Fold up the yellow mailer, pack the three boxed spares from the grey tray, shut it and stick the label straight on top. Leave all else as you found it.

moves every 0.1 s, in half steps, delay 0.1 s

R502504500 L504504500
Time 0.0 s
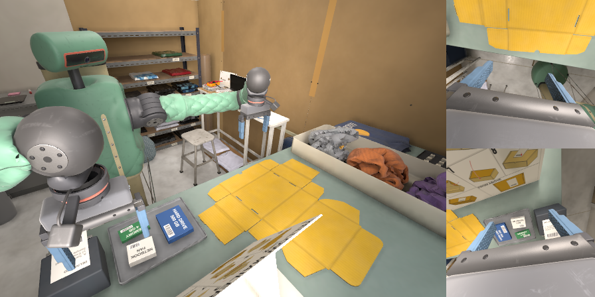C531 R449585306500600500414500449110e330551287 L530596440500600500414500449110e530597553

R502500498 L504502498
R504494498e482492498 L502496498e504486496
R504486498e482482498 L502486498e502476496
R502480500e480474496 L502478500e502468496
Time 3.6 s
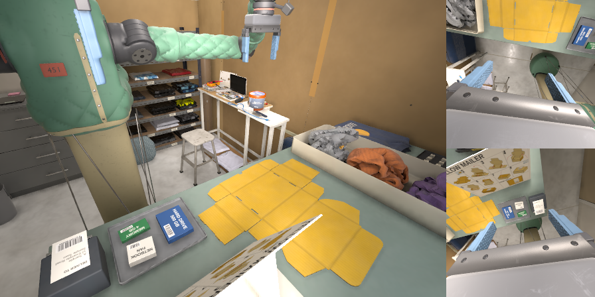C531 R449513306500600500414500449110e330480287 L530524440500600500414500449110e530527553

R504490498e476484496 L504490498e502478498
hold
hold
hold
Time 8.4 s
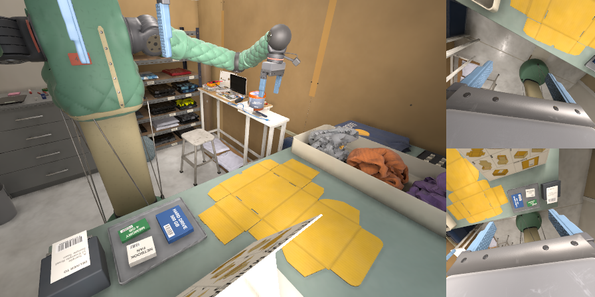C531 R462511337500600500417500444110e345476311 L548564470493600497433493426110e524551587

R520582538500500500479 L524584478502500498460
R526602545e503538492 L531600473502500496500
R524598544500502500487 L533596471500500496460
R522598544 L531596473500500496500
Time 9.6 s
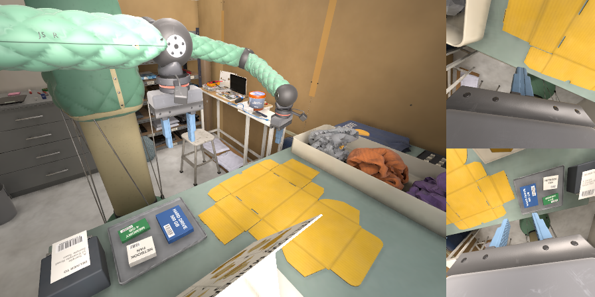C531 R473564363500600500416500446047e362500311 L562617456499600501432500426000e534543577

R522598546 L507606493e483566488
R522598544500502500489 L504590498e482550494
R522596542 L502548500
R522598544500500498490
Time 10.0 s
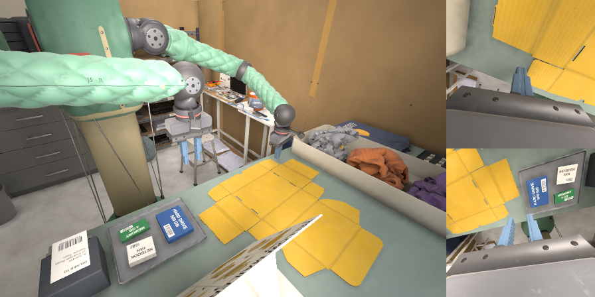C531 R477585373500600500415499447026e370511313 L563636455499600501432500426000e530559573

R520596542e523548512
R520598544500502500491e525548514
R522598544e525552516 L504504498
R520598540500500500495e522554518
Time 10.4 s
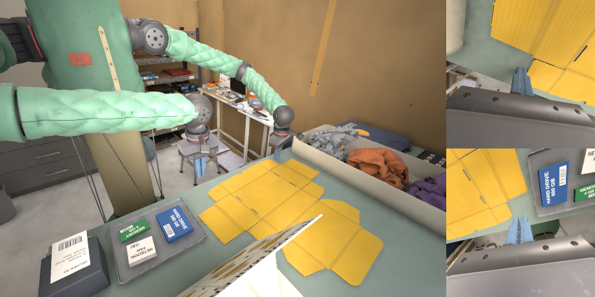C531 R481606383500600500415500447005e379523318 L563636455500600501432500426000e530560573

R517602530e515552515
R512602521e509556515
R507592511e499550510
R504578504e493538505
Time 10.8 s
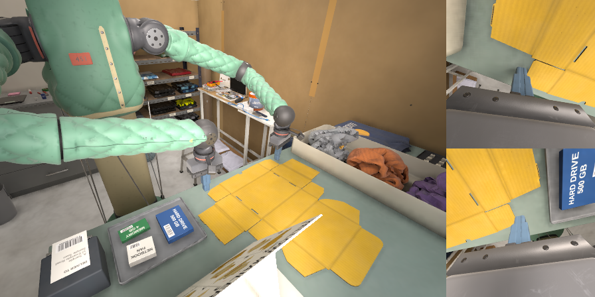C531 R484626389500600500415500447000e385535323 L563636455500600501432500426000e530560573

R502554498
R502532500
R502514500
hold
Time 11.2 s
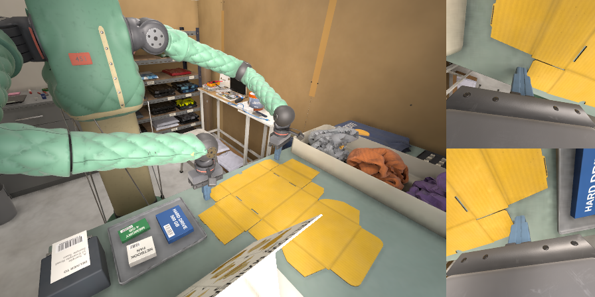C531 R484636389500600500415500447000e386542325 L563636455500600501432500426000e530560573

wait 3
R504506498
R506506497
R504506498
hold
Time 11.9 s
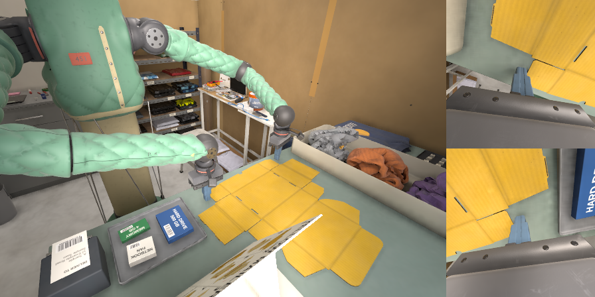C531 R484636389500600500415500447000e386543325 L563636455500600501432500426000e530560573

hold
L502506498
R504512502500502500500 L504514498
R506520505 L506522499498500500500
R509516507 L502518496
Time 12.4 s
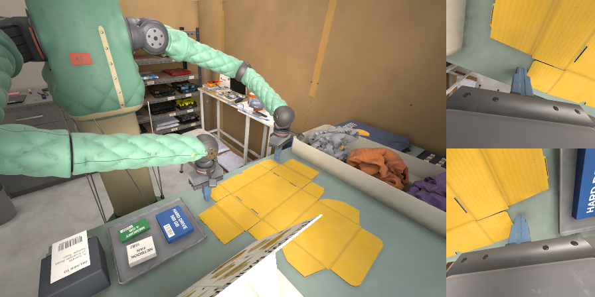C531 R484637389500600500415500448000e386543325 L563637455500600501432500426000e530561572

R513506509 L497508494
R513506509 L495506491
R510504505 L495504491
R506502501 L497502494
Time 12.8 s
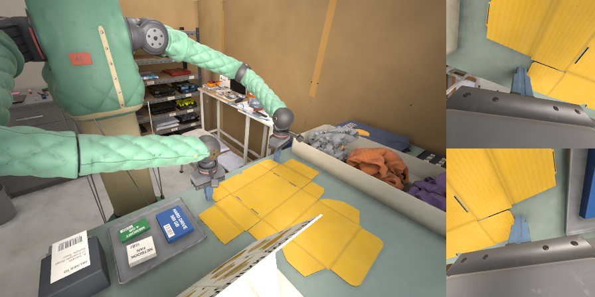C531 R486639391500600500415500448000e388545327 L562638454500600500432500426000e529562572

R506498501502500500500 L498500496502500502500
R506494503508500505500 L498496496507500507500
R506492503515500511500 L498494496513500513500
R508492503523500516500e494504497 L498494498518500518500
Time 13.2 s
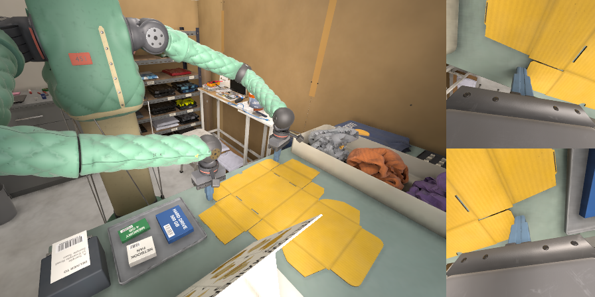C531 R486638391498600502415499448000e389545327 L562637454499600503432501426000e530563570

R510490505526500519500 L500492498524500522500
R509488507528500521500 L498492498528498525500
R511488509528500521500 L498490496526500525500e521508450
R513490511527496517500 L498488496520506522500e526486458
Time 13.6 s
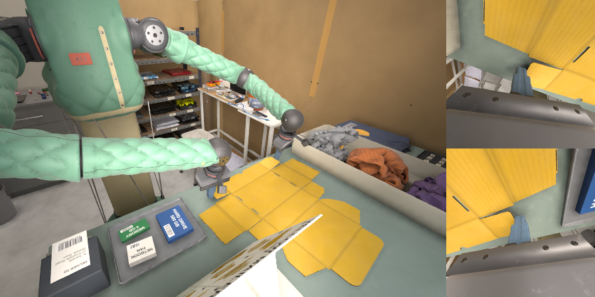C531 R487635391484597518415496447000e390547329 L562635454485597519432504427000e532568561

R515488513521490510500 L496488496514510519500e525476470
R513488515516482502500 L494490497504518517500e521468486
R515488515511476493500 L494490499495524514500e514470501
R516486518509480493500 L494486499493520509500e507478507
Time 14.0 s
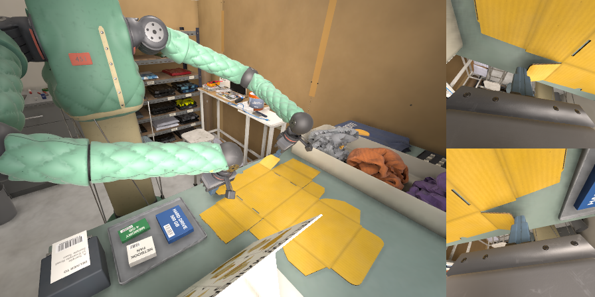C531 R488632393474592531420497440000e393550331 L561632454475591532426503433000e537565554

R517484516505488494500 L494486495495512506500e504488504
R520484518502500498500 L493484493500502502500e506484503
R524482522500508502500 L491480491502492498500e510474503
R528482527498508504500 L489480491502490498500e512468503
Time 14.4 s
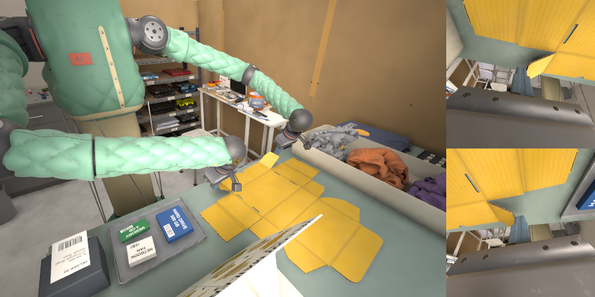C531 R491627396474591531426502433000e395549333 L560627453474591532420498440000e539561554

R532482527498506502500 L485482491e510476501
R535484530 L481484486500498500500
R536486528 L478488482500498500500
R538490526 L476490474
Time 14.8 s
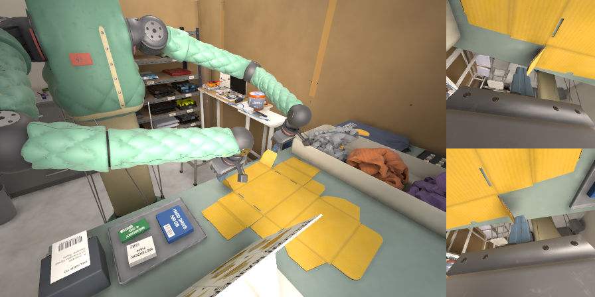C531 R497623402474591531423500436000e401547336 L556623451474591531423500437000e541557554

R538498522 L475498469e506502482
R538504522501500492500 L473506467492500503500e509484491
R534510521500500482500 L473512471482500504500e503480510
R530516523497502474500 L474518475474498501500
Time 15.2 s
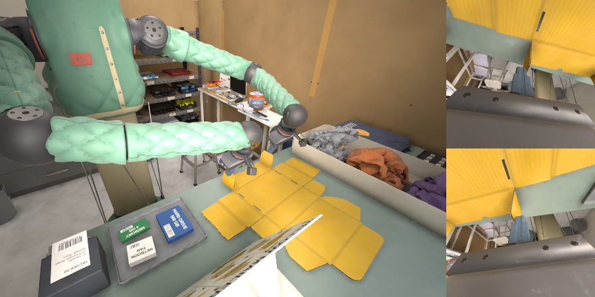C531 R505621407476592531423502436000e407547341 L550621445474592529423498436000e542558551

R530522525495504469500 L474522479468498499500
R528528523493504467500e478502482 L476526480466496499500e488484545
R526532519491504465500 L478532480464494501500e484490545
R525536514491506467500 L482536480466494501500e486484543
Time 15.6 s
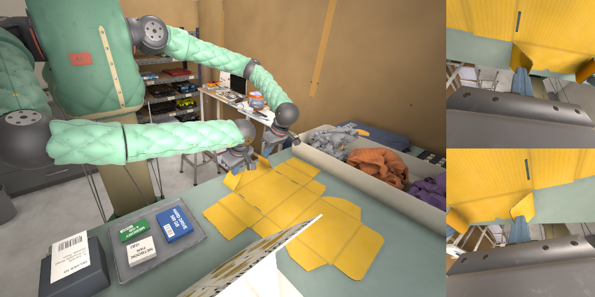C531 R511625412497596528423516438000e405549340 L544625440474596508424484437000e540555558

R523538514493506467500 L486538483466494499500e488478541
R519538514497506472500 L489536487470494501500e491478535
R513534509500504478500 L491534491478494504500e493482527
R510528505504502484500 L497528494485496505500e494492516
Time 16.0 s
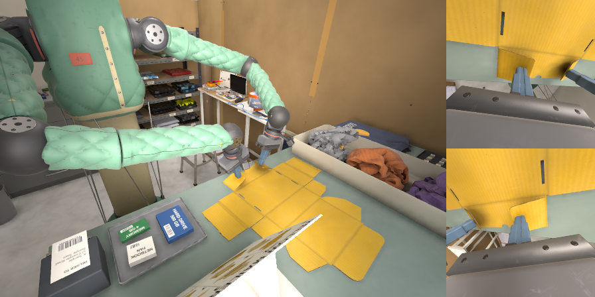C531 R515632415521595522426530440000e402553339 L540632437474595484427469440000e537552566

R506522503503502490500 L498524496491500505500
R506518503 L500518496
R506512501 L500512498
R506512501
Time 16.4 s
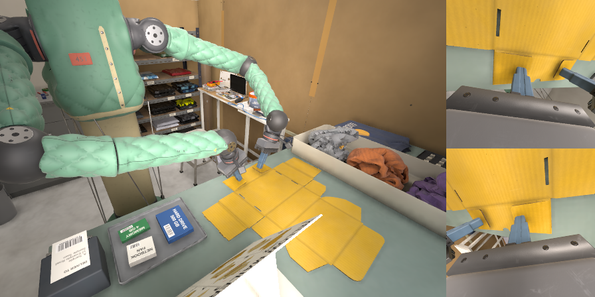C531 R516635416529593523428537441000e399557338 L539635436471593476428462441000e536553568

L502512498
hold
L502510498
R506504501 L500504498
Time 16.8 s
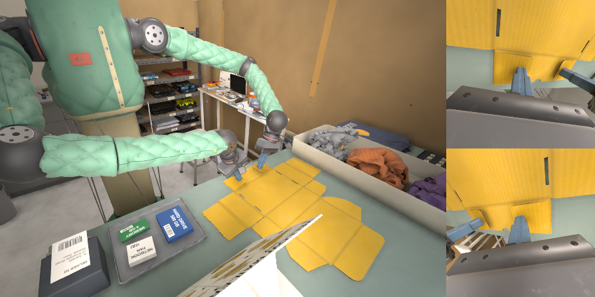C531 R516635416529593523428537441000e399557339 L539636436471593476428463441000e536553567

R506470503498498504500 L496468496504502496500
R510430501493496507500 L497430490507504493500
R518422482491494509500e517430488 L514422479507504491500
R524444456491494511500e515436489 L533444467507504489500
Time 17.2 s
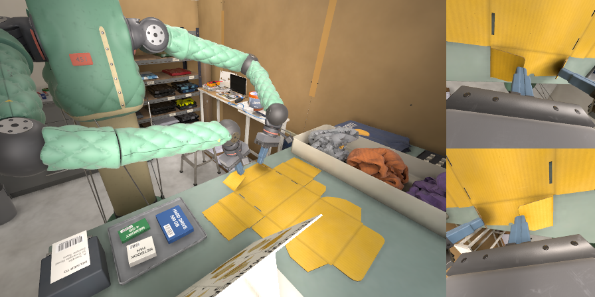C531 R517626416526594521428533439000e401552338 L539626434474594479426467441000e537550567

R533472429491496511500e507454491 L561472454507504489500
R535498413491496511500e505472494 L581498450509504491500
R521512404491496509500e493480487 L596512461509506491500
R506514400491496509500e480480478 L601516478507506489500
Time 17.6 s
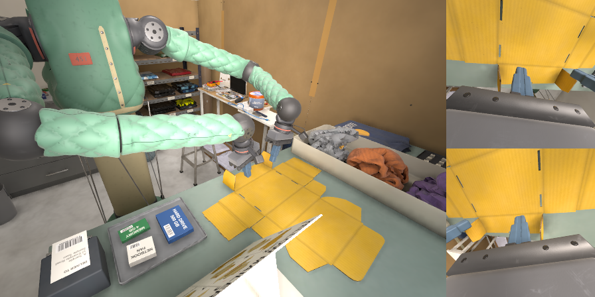C531 R523620400517597515428523434000e405543338 L552620425481597486422476442000e539558557

R491514401491496509500e472482473 L599516491507504489500
R487514404491496509500e470482473 L601514498507504489500
R485516402491496509500e472486475 L602516500507504489500
R488520400491496509500e474488477 L603522498507504489500
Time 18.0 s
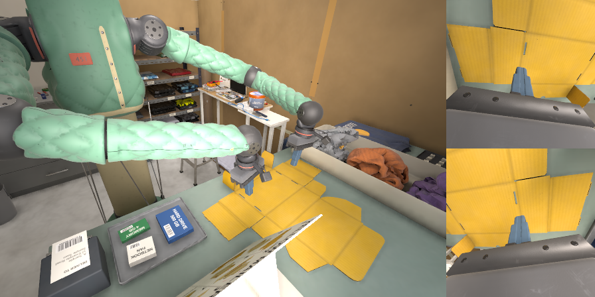C531 R521623379511599509429514431000e402539335 L574622423488599491418486444000e541563547

R495530403491496509500e483494486 L601534490507504489500
R503542410491496509500e492502495 L594544483507504489500
R511550427491496509500e505510507 L577552477507504491500
R514550441493496507500e511514511 L558552478507504491500
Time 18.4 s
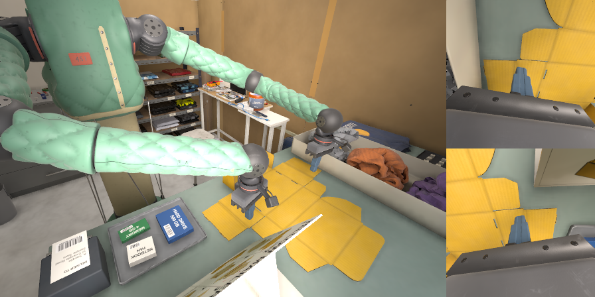C531 R519629359504600503431505428000e401539334 L594629420495600497416494446000e542567536

R514538461495496506500 L540542484505504492500
R508524477496498504500 L525526490503502494500
R505514490 L511514495
L504508498
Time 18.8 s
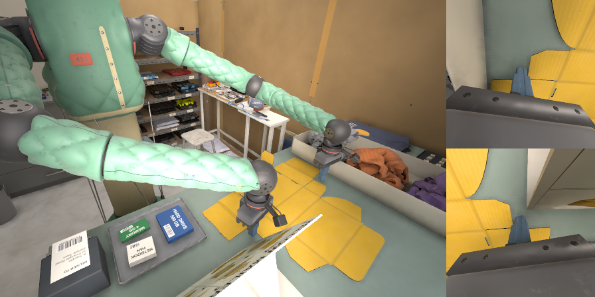C531 R521636351500600500432500426000e405542338 L601636417500600500415500448000e542571527

hold
hold
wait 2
R504506500
hold
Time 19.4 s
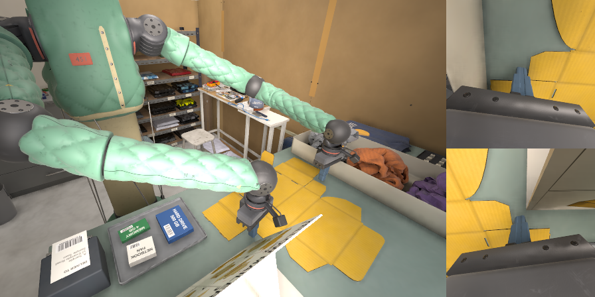C531 R521636351500600500432500426000e405543338 L601636417500600500415500448000e542571526

hold
hold
R504514500 L504516498
R508524503 L506524499
R511520507 L502520496
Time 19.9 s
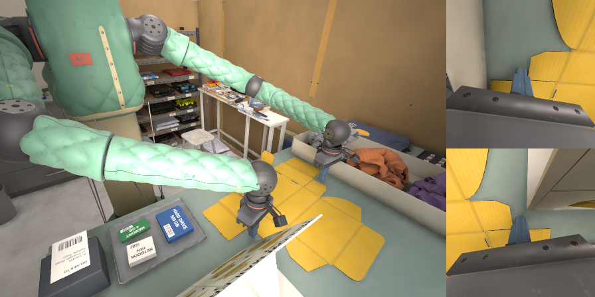C531 R522637351500600500432500426000e405543338 L601637417500600500415500448000e542571526

R513508507 L497510494
R511506507 L493506491
R510504505 L495506493
R508502503 L496502496
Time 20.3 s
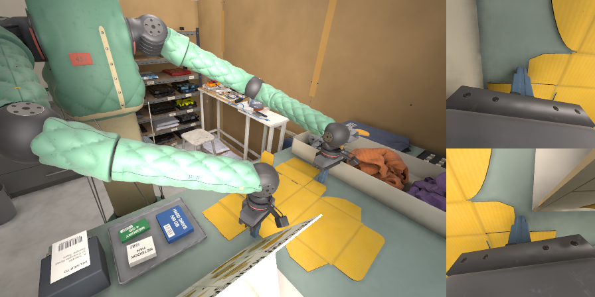C531 R523639353500600500432500426000e407545341 L600638416500600500415500448000e542572525

R506498501498500498500 L498500496498500500500
R506496503493500493500 L500496496492500495500
R506494503487500489500 L500494496485500491500
R506490505480500482500e475466469 L498492498477500484500
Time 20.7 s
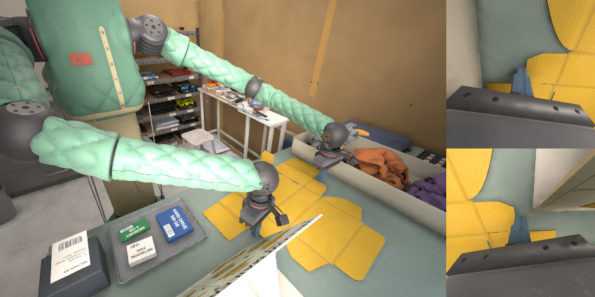C531 R524638353501600497432499427000e407544340 L600638415502600498415501448000e542572527

R506488503474498477500 L496494498474500479500
R506488505474498477500 L498492496472500479500
R508490505476500478500 L497492494472500479500
R510492505480504480500 L497490494475496484500
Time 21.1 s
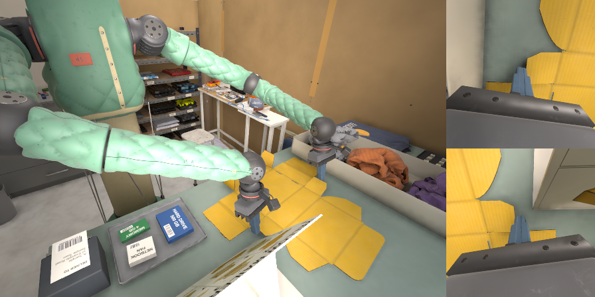C531 R524635353516597480432496427000e404538336 L599635415516597481415504447000e540570539

R512490505486510483500 L495492491481490492500
R512488505495518485500e489486489 L495492489484482500500
R514488505505524488500e491492491 L493490489487476507500
R513486507507520493500 L493488489493480507500
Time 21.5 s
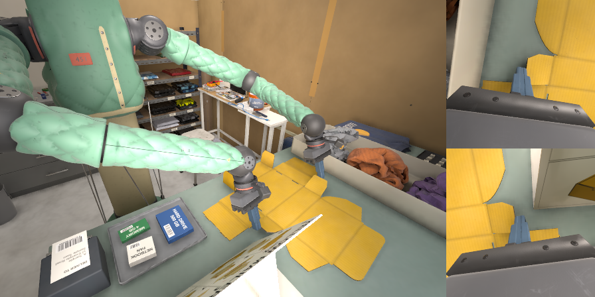C531 R525632354525591468426497433000e404535335 L598631414526592469420502440000e538568546

R513486509505512494500 L491486489495488506500
R515484509500502498500 L489486487500500502500
R519480512498492502500 L485484485502508498500
R525480516498490504500 L482482482502510498500
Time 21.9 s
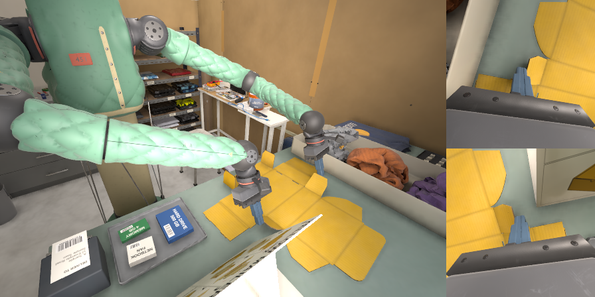C531 R527628356526591468420502441000e404534335 L596627413526591469426498433000e538569546

R526480519 L480482482
R528484523500498500500 L478486478500502500500
R530488521e515484509 L474488475
R532492525 L470492475
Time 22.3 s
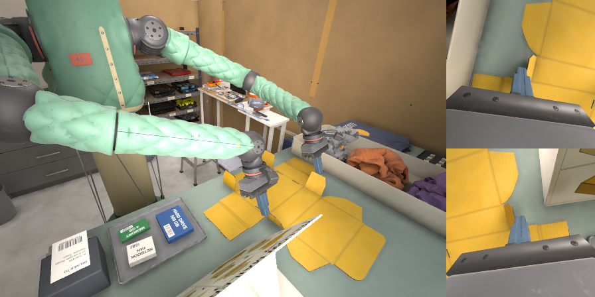C531 R532623360526591468422500437000e408532338 L592623408526591469423500436000e539568544

R531498529 L468498477
R531506531508500499500 L468506477499502508500
R532510525518498498500 L474512477500502518500
R530516521526498499500 L474518475503500526500
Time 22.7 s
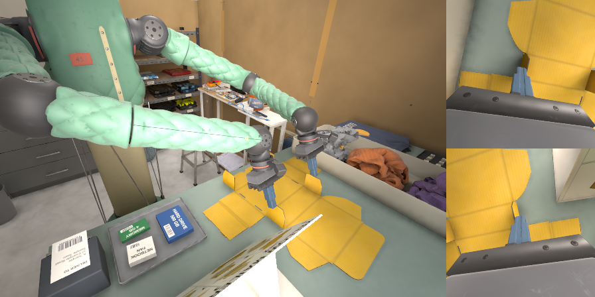C531 R539621366526592471422502437000e414533343 L584621403524592468423498437000e539571541

R530524519530498501500 L474522475507502531500
R530528521534496501500e493538505 L476528478509504535500
R526532521534496501500e491540505 L480532480509504535500
R524536518534494501500e491548509 L482536482507506533500
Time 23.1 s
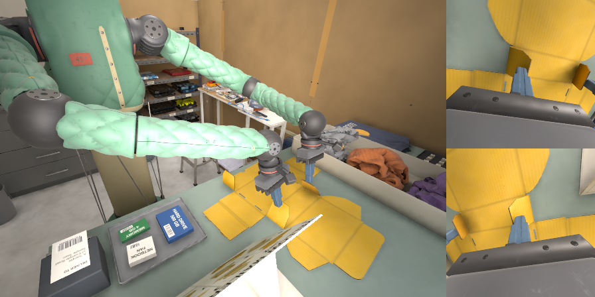C531 R544625370526596492424516437000e414541346 L579625399503596472424484437000e539575533

R523540516534494501500e491552513 L483538484507508531500
R519538512528494499500 L487536489505506529500
R513536507522494496500 L491534489502504524500
R510528505515498493500 L497528494498502516500
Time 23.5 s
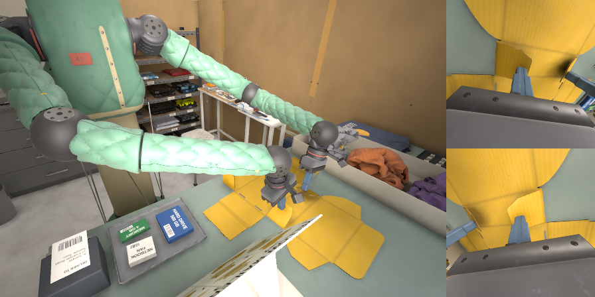C531 R549632374526595517426531440000e415552351 L574632395478595477427469440000e537580523

R508522503507500495500 L496524496495502508500
R506516503502500498500 L498518498
R504512502 L500512498
R504512500 L500512498
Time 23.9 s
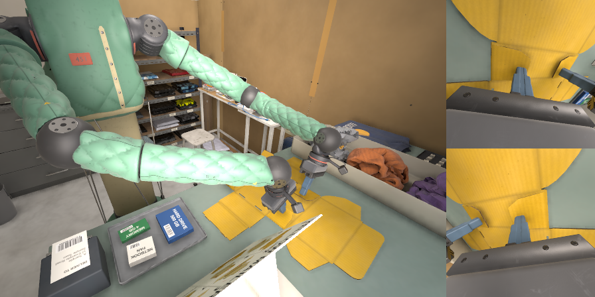C531 R550635375529593524428537441000e414557353 L573635394471593476428463441000e536583521

R504512500500500500500
hold
hold
R508472505486502495500 L500484498516500502500
